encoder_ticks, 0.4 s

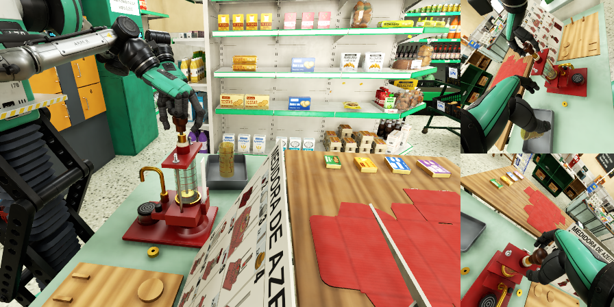R joints 64 26 -74 107 32 -89 73, 474 2 1064, 0 0 -100, 100 0 0, 55, tips 15 12 125, 23 82 125, 6 82 125, -10 39 63, -22 39 58. L joints 6 56 -12 129 67 -70 -10, 375 187 1056, 0 0 -100, -64 77 0, 76, tips 15 -1 124, 24 -92 126, 6 -92 125, -10 -41 66, -21 -39 60. Torso joints 408. Camera 691 -558 1255, -16 90 -41, 99 17 -1
2773,2341,1201,3260,2412,1038,2878,55,15,12,125,23,82,125,6,82,125,-10,39,63,-22,39,58,2118,2688,1914,3516,2807,1248,1929,76,15,-1,124,24,-92,126,6,-92,125,-10,-41,66,-21,-39,60,408

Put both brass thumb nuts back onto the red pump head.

2786,2339,1216,3267,2428,1018,2872,56,15,12,124,23,81,125,6,82,125,-10,40,65,-21,39,60,2118,2688,1915,3516,2807,1248,1929,76,15,-1,124,24,-93,126,6,-92,125,-10,-41,66,-21,-39,60,408
